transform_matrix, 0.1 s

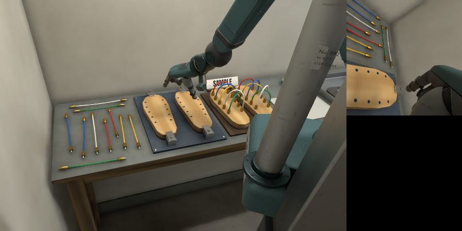R 331 440 119, 31 2 -95, 20 98 8, 72, tips 15 -12 123, 16 105 124, 6 44 75. Base. Camera -437 279 612, 77 18 -61, 27 -96 6
matrix: -0.929 0.204 0.310 0.331 0.220 0.975 0.017 0.440 -0.299 0.084 -0.951 0.119; gripper: 0.072; thumb: 0.015 -0.012 0.123; index: 0.016 0.105 0.124; middle: 0.006 0.044 0.075
base: 0.000 0.000 0.000

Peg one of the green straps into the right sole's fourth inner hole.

matrix: -0.936 0.224 0.272 0.317 0.243 0.969 0.036 0.446 -0.256 0.099 -0.962 0.116; gripper: 0.062; thumb: 0.015 -0.001 0.124; index: 0.015 0.094 0.125; middle: 0.006 0.043 0.074
